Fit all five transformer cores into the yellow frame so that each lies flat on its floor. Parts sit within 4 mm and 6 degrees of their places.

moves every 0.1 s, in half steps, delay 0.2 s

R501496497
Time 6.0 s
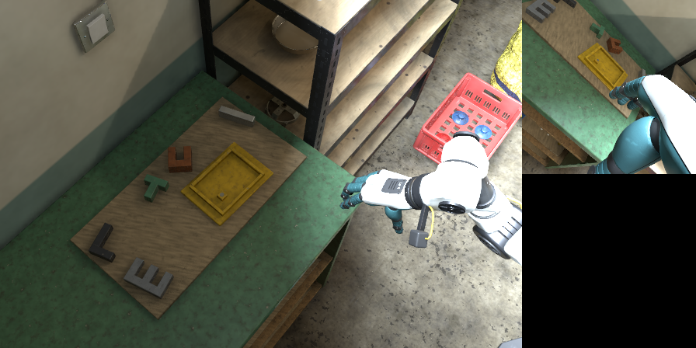C562 R557754362500600499413500550096t515488623i521606624m504606625r487607622l472604602e628765359

hold
Ri501500500r500489501l500498501
Ri502500500m501500500r500458494l502476507
Ri502500500m502500500r502437467l506446496
Rm502500500r503451448l507440468
Rl505463455
Rl501490466
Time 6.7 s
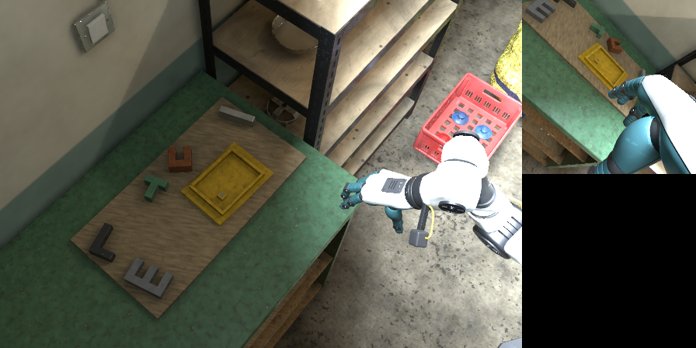C562 R557754362500600499413500550096t515488623i523605624m505606625r488561612l474575609e628765359

Rl500500486
Rr500500495l500501494
B502500500
B507501501
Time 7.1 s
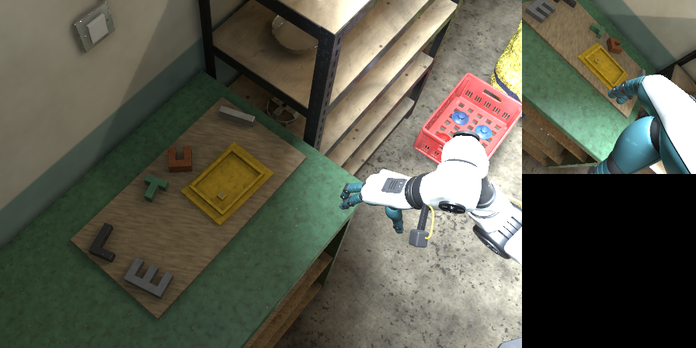C562 R557753362500600499413500550096t515488623i523606624m506606625r490540571l478538563e628765359

R498498497 B513503502
B520505503
B526506503
B531507504
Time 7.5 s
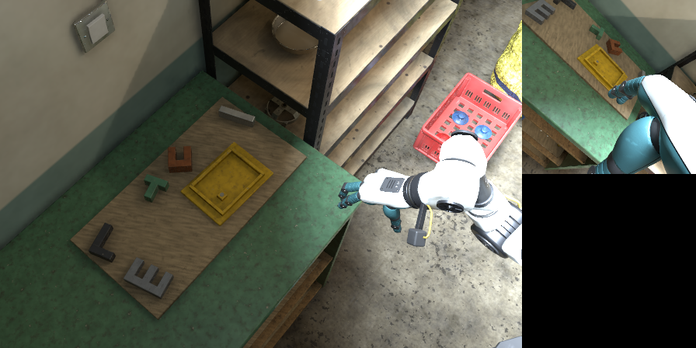C562 R556753362500600499413500549096t515488623i523606624m506606625r490540566l479539560e625765360

B536508505
B540508505
B544509506
B546510506
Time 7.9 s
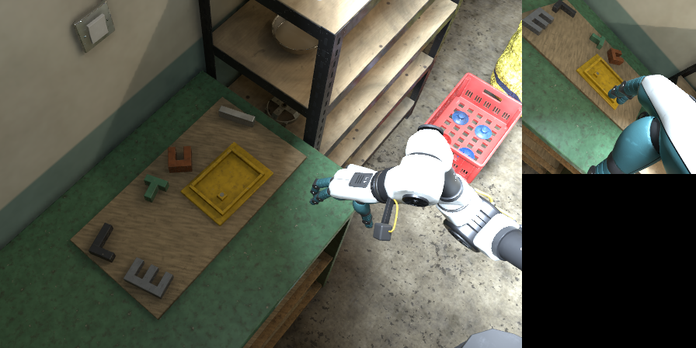C562 R540753365500600499412500548096t515488623i523606624m506606625r490540566l479539560e611765363

B548510506
B548510506
B547510506
B545510506
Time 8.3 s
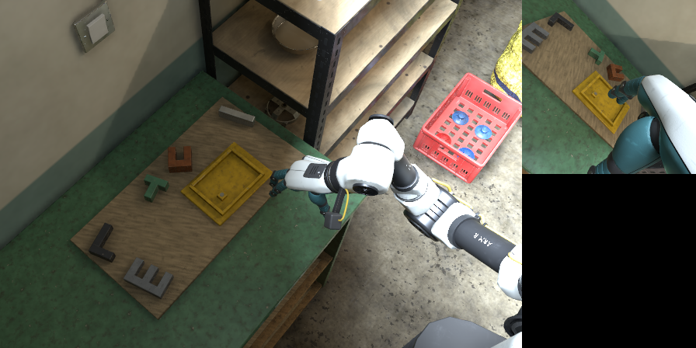C562 R519754370500600499412500547096t515488623i523606624m506606625r490540566l479539560e590765369

B543510506
B539509505
B536507505
B531506504
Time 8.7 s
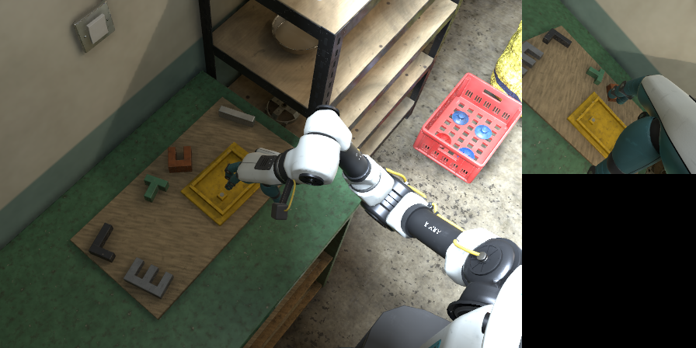C562 R497754374500600499411500545096t515488623i523606624m506606625r490540566l479539560e569765374

B524505503
B519504503
B512503502
hold
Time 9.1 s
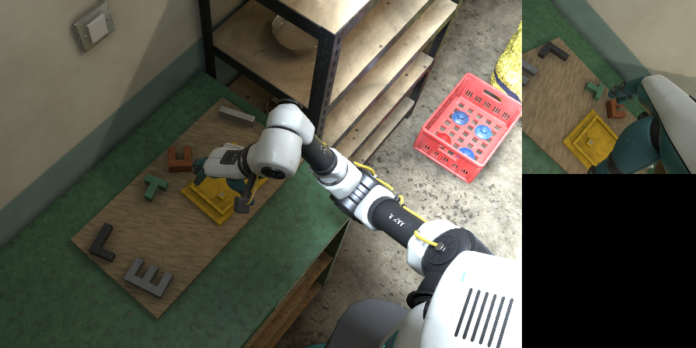C562 R482754377500600499410501544096t515488623i523606624m506606625r490540566l479539560e554765378

hold
hold
hold
hold
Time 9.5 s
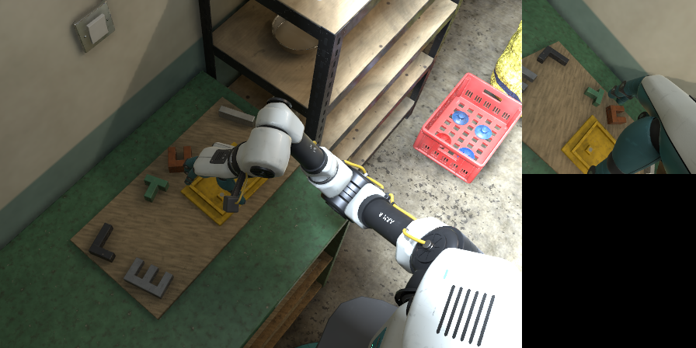C562 R479754377500600499410500544096t515488623i523606624m506606625r490540566l479539560e551765379

hold
hold
hold
hold
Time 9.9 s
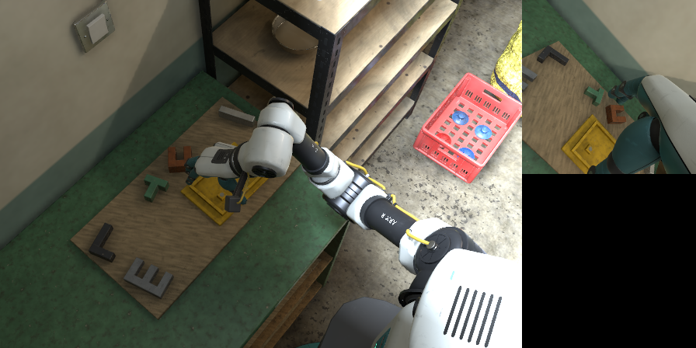C562 R480754377500600499410500544096t515488623i523606624m506606625r490540566l479539560e550765378

E499501
E486509
E459527
E428548
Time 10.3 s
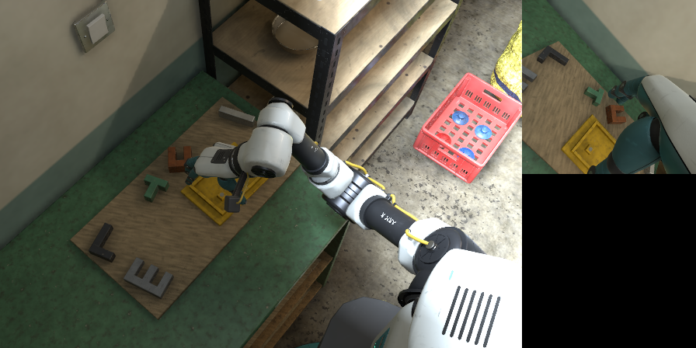C562 R480754377500600499410500544096t515488623i523606624m506606625r490540566l479539560e550765378

E408562
E406563
E427549
hold
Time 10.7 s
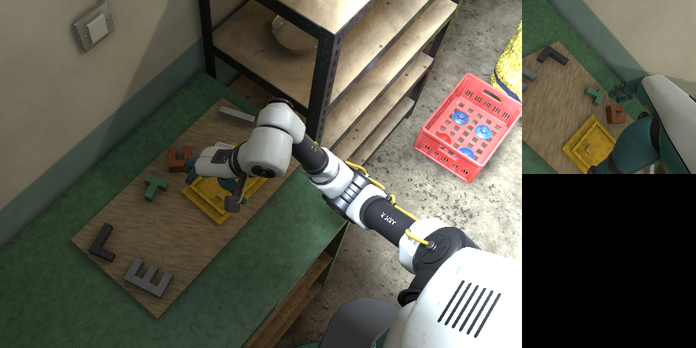C562 R479754377500600499410500544096t515488623i523606624m506606625r490540566l479539560e550765378

hold
hold
hold
hold
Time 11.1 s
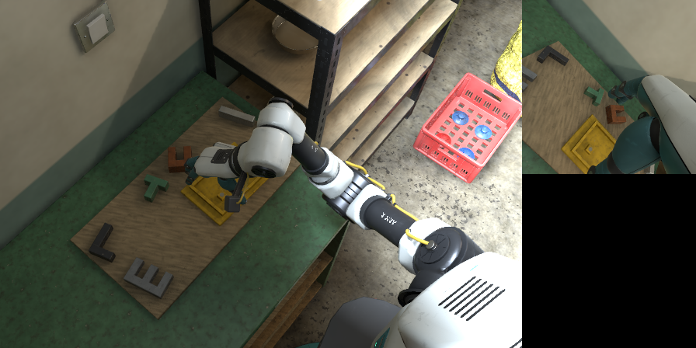C562 R480754377500600499410500544096t515488623i523606624m506606625r490540566l479539560e550765378

hold
hold
R491498496494502506500t500510501i500486501m500489500
R478498497483504510500t500512501i500485501m500488500
R459498497468506519500t500513501i501489500m500488500
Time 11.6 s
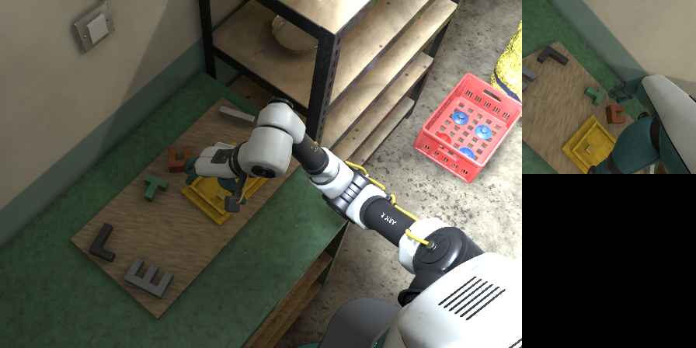C562 R479754377500600499410500544096t515488623i523605625m506606625r490540566l479539560e550765378

R443496495451510530500t500505500m500495500
R433490496431516535500m501500500
R431484495415520537500t500508500i500496500m500497500r500500499l500500499
R437476496406522536500t500502500i500499500r500501500
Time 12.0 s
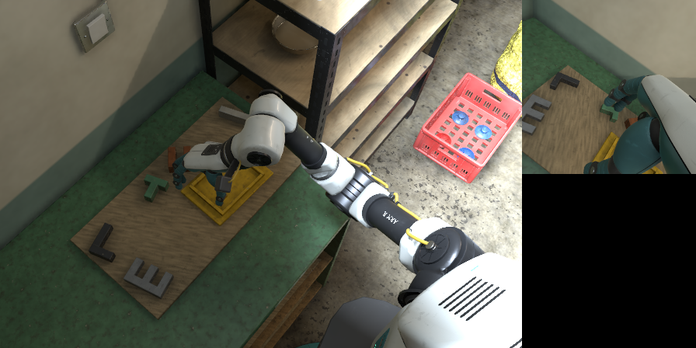C562 R469753375484595473413499549075t515502624i524590625m506593625r490540566l479539560e552765379

R445472499401522532500t500508500i499497500m500495499r500500499
R452470506401520530500t500498500i500502500m500499500r500500501
R459470511398518526500l501500501
R464472521398518526500i500502500
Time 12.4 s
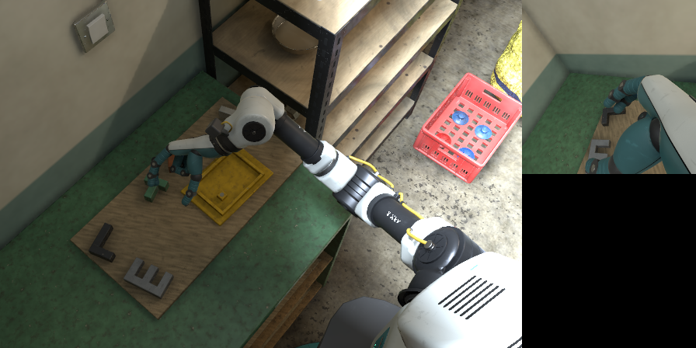C562 R456747373459554426419516557066t515508624i524588625m506589625r490540566l478539559e556766380

R470474530398518526500
R475480541398518526500r500500499
R478486548400518527500
R480496559399522528500
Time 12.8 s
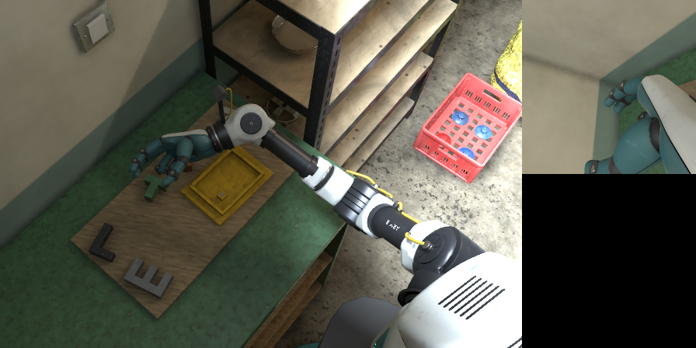C562 R448740379446488417421540546070t515504625i524590625m506590625r490540567l479539560e557772375

R483502565402526528500
R485512572402530528500
R489520574404532527500
R487530573403534522500
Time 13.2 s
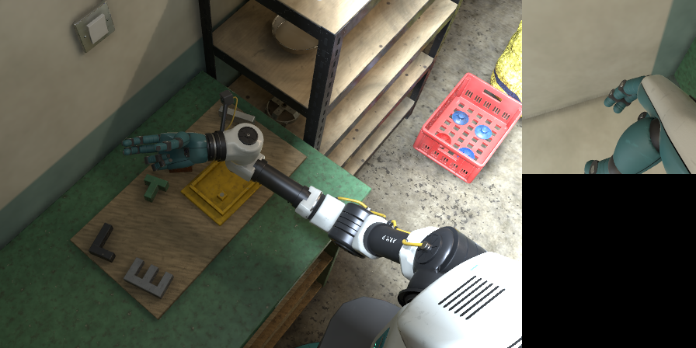C562 R444737393443431455418550527071t515504625i524590625m506590625r490540566l479539560e554779364

R483534565410534516500
R484528542428526510500
R485518519452514504500
R490508508466508501500
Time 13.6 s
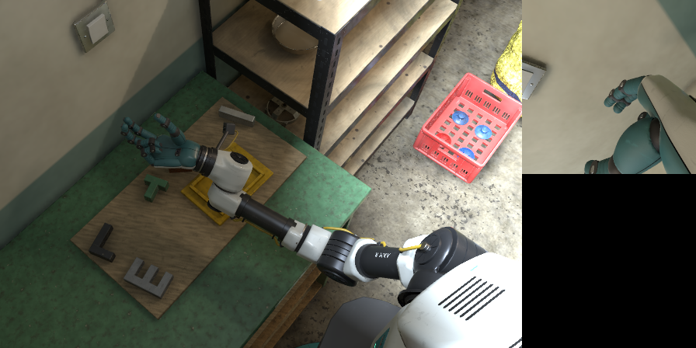C562 R441743410451415519415552513071t515504625i524590625m506590625r490540566l479539560e548784350

R491506506471508500500
R491506506471508500500
R490506508471508500500
R486508503472506498500
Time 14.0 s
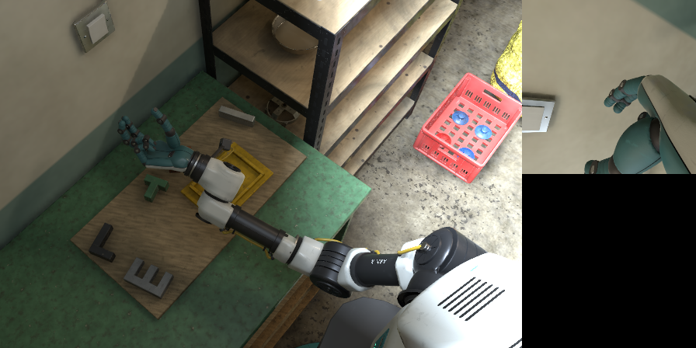C562 R439746414453422542416553505071t515504625i524590625m506590625r490540566l479539560e543784343

R483506496471502497500
R481506492467502495500
R482504491467500495500
R481506489467500495500
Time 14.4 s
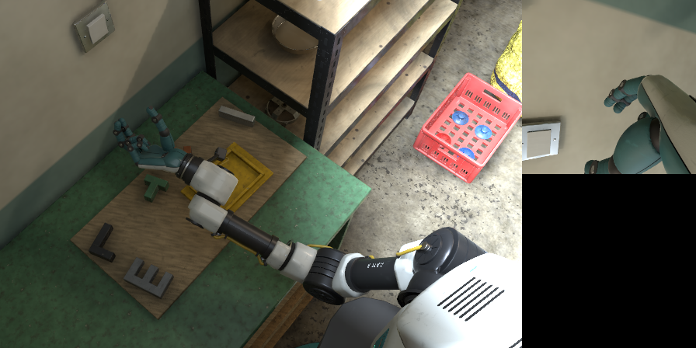C562 R435749415454434559417555496071t515504625i524590625m506590625r490540566l479539560e539783340

R478506485463498494500
R464510468446492488500
R452516446430484482500
R447524421421478474500
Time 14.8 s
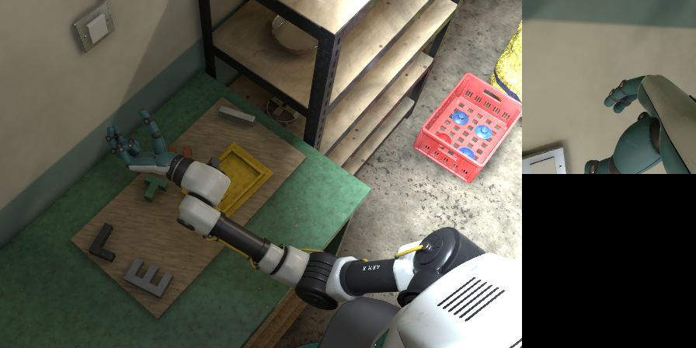C562 R431752414450453573419556481071t515504625i524590625m506590625r490540566l479539560e535781336

R454534407419476470500
R467546398420476465500
R480560397420478461500
R493574399422484455500
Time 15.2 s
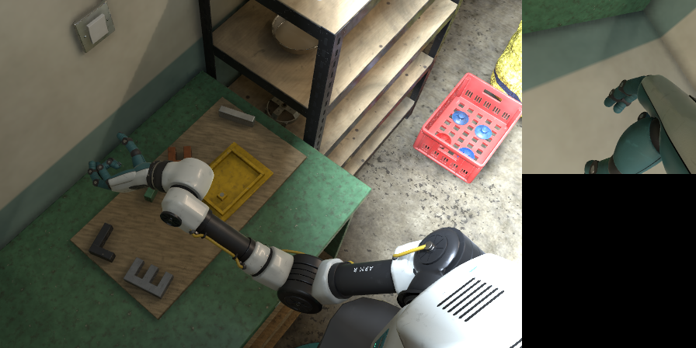C562 R420761398435506576435548441071t515504625i524590625m506590625r490540566l479539560e525775333

R506584401425488450500
R520588405429494445500
R533588409433500443500
R543586411435506439500
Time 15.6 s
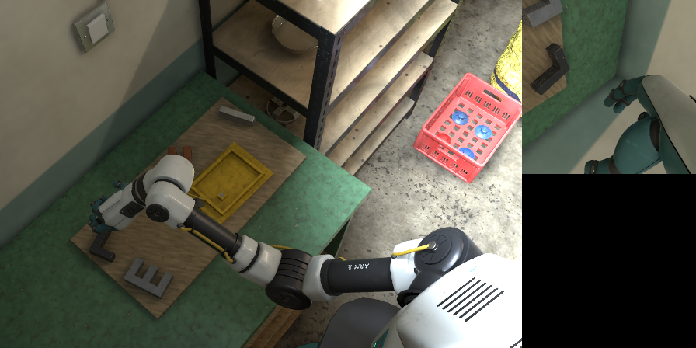C562 R420778377439561551455526415071t515504625i524590625m506590625r490540566l479539560e519769333

R551582416440508438500
R555568426451508440500
R551552438461508447500
R539530456472506462500
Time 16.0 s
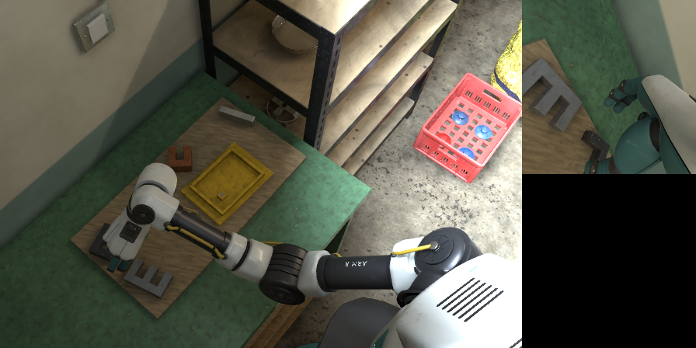C562 R430797358475595517459506409071t515504625i524590625m506590625r490540566l479539560e516765335

R526518472482504476500
R513506487491502489500
hold
hold
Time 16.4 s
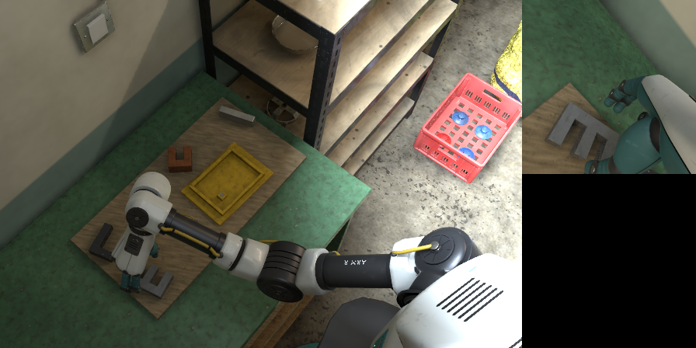C562 R438804349499600501456500410071t515504625i524590625m506590625r490540566l479539560e515764336

hold
hold
hold
R502494494
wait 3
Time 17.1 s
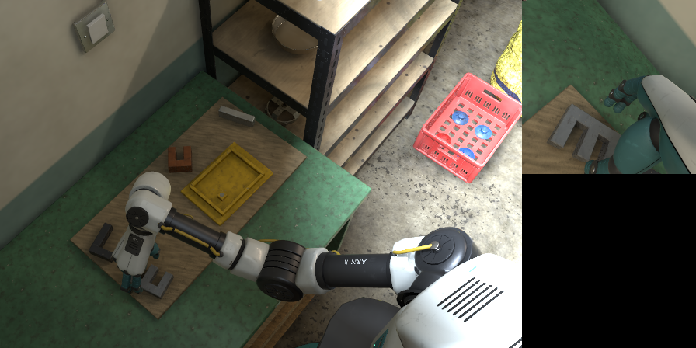C562 R438804349500600500456500410071t515504625i524590625m506590625r490540566l479539560e515763336

R501512498
R500526500501500498500
R500534500
R498530499
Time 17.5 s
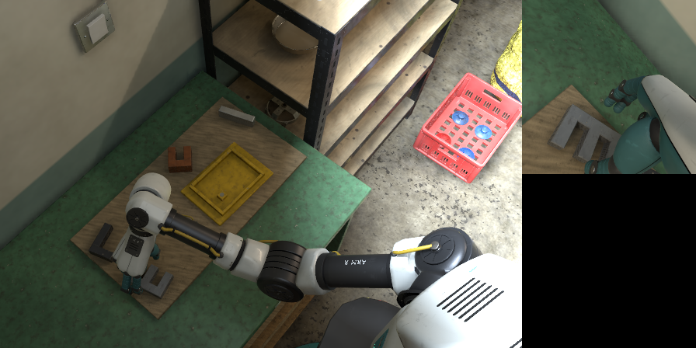C562 R438805349500600500456500410071t515504625i524590625m506590625r490540566l479539560e515764336

R500528500
R501524498t500505500i500494500m500494500
R501516498t500512500i500488500m500488500
R502508497i500488500m500488500
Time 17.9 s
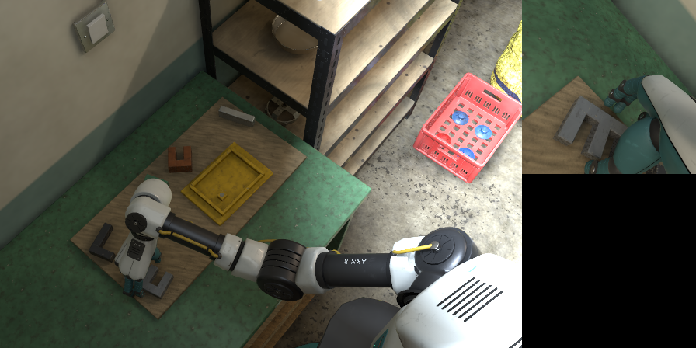C562 R438812350501600500456500410070t515504625i524590625m506589625r490540566l479539560e515763336

Rt500511500m500492500
R501500498t500503500i500498500m500498499l500500499
Rt501513499i499495500m500495499r500501498l500500498
Rt501522497i499490499m500490498r500500497l500500497
Rt501523496i499489498m500489497r500500497
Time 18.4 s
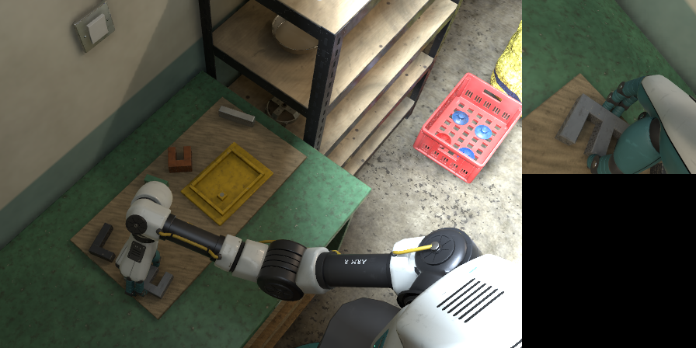C562 R438814349500600500456500410055t515511625i524581626m506581626r490540566l479539560e515763337

Rt501524496i499486498m499487497r500500497l501500497
Rr500500497
Rr500500497l501501498
Ri499487499r500500497l500500498
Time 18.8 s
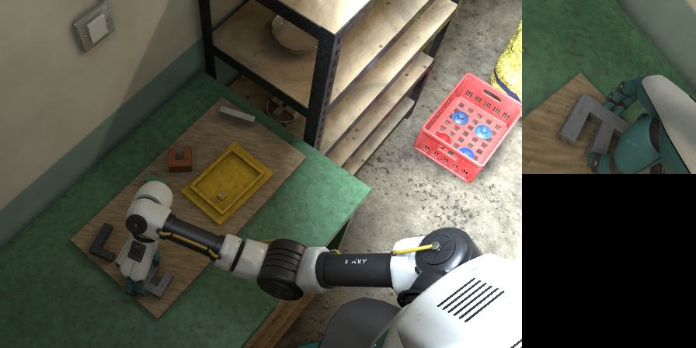C562 R438814350500600500456500410053t515513625i524581625m506581625r490540562l479539556e515763337

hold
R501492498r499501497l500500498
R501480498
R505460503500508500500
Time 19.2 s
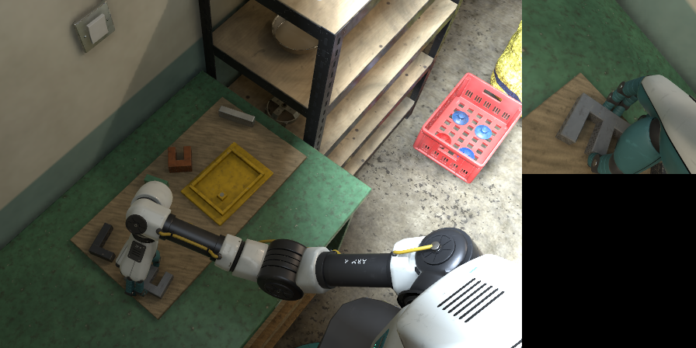C562 R438814349500600500456500410053t515513625i524581625m506581625r491540559l479539554e515763337

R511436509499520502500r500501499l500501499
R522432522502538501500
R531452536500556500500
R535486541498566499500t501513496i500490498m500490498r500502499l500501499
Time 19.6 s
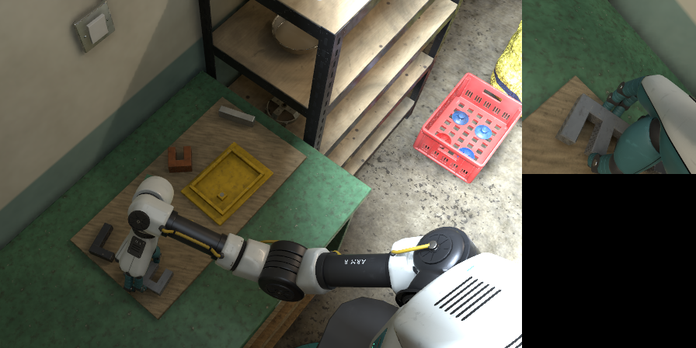C562 R438808351500600500451500413053t515513625i524581626m506581625r490541557l479540552e517766336

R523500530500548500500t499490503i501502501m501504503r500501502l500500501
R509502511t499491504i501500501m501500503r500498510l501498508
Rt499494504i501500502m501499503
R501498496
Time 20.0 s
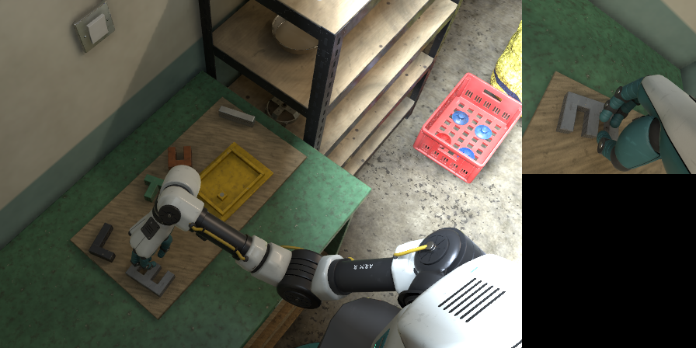C562 R444803358500600500422500438014t516537621i523565624m506566623r490543557l478541551e525775335

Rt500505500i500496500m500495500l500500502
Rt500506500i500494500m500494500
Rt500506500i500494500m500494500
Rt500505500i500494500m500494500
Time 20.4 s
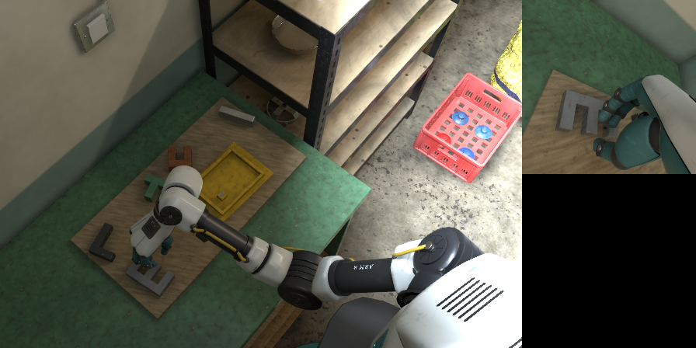C562 R444803359500600500421500439019t515531625i524565626m507565626r490540566l479539559e526775335

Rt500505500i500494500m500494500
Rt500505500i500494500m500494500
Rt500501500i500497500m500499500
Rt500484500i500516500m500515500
